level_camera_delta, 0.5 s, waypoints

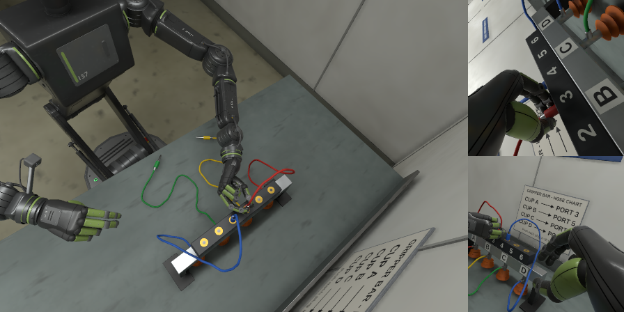R -215 682 183, 70 71 11, 68 -62 -39, 26, tips 15 26 125, 24 67 125, 7 67 125, -10 40 66, -21 39 59. L 129 732 239, 67 5 -74, 74 -3 67, 5, tips 13 -35 124, 26 -57 126, 8 -53 125, -10 -43 56, -22 -42 51. Base. Camera 919, 11 87 48, 99 -12 0

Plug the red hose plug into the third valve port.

R502501499500500500499t500500500m500501500r500500500l500500500 L503501502503499501495t506466484i495517493m496516491r500500500l501501501 B500500500
